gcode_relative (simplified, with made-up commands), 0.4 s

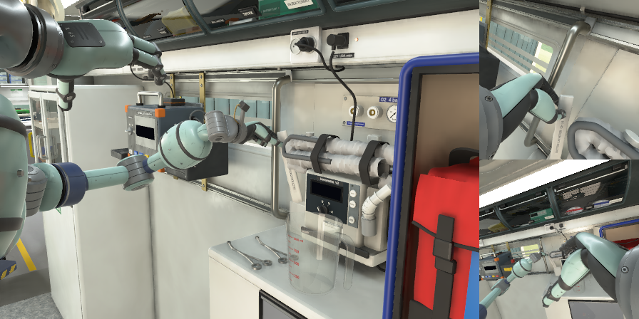R 411 -37 435, -25 81 -54, 76 51 42, 96, tips 15 -12 123, 21 106 124, 4 106 125, -13 107 122. L 616 594 264, 85 21 -48, 13 -97 -19, 0, tips 15 -37 124, 16 -56 125, 6 -45 62, -10 -43 56. Camera 651 -528 436, -13 97 -19, 99 14 0

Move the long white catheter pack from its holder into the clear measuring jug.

T2 G91 G1 X-27.6 Y-15.5 Z40.7 A-4.3 B2.1 C2.8 S0.0
T2 M100 (thumb) 0.6 -1.2 0.1
